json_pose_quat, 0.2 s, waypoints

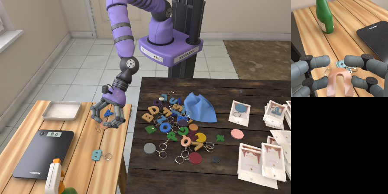R 686 342 792, 77 27 -58, 33 -94 0, 18, tips 18 -20 128, 18 14 127, -18 24 130, -18 -24 130. Camera 869 831 1379, -47 -57 -67, -76 65 -3
{"arm": {"position": [0.686, 0.342, 0.792], "rotation": [0.077, -0.875, -0.147, -0.454], "gripper": 0.018, "thumb": [0.018, -0.020, 0.128], "index": [0.018, 0.014, 0.127], "middle": [-0.018, 0.024, 0.130], "ring": [-0.018, -0.024, 0.130]}}

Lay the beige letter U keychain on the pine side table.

{"arm": {"position": [0.710, 0.313, 0.756], "rotation": [0.090, -0.866, -0.164, -0.464], "gripper": 0.017, "middle": [-0.018, 0.015, 0.127], "ring": [-0.018, -0.015, 0.127]}}
